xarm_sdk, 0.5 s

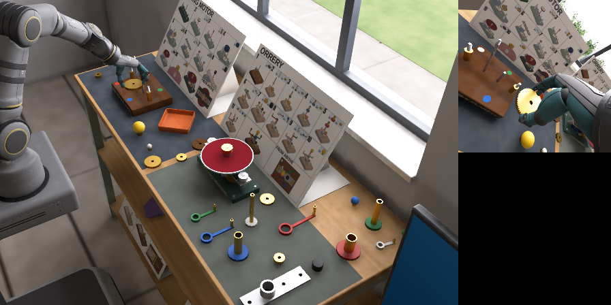R 476 235 137, -1 0 -100, 99 -15 -1, 53, tips 13 11 105, 20 77 107, 6 75 106. Base. Camera 41 -1087 1043, 38 64 -66, 86 -52 0
arm.set_servo_cartesian([476.1, 234.9, 137.0, -179.6, 0.3, 81.5])
arm.set_gripper_position(556)
arm.move_thumb(12.8, 10.6, 104.7)
arm.move_index(19.9, 76.7, 107.0)
arm.move_middle(5.5, 75.2, 105.6)
base.move(0.0, 0.0, 0.0)

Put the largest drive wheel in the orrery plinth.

arm.set_servo_cartesian([534.1, 309.8, 105.8, -180.0, 0.2, 91.4])
arm.set_gripper_position(401)
arm.move_thumb(12.9, 21.7, 103.7)
arm.move_index(19.8, 76.2, 107.1)
arm.move_middle(5.5, 65.2, 104.4)
base.move(0.1, 0.1, 0.0)
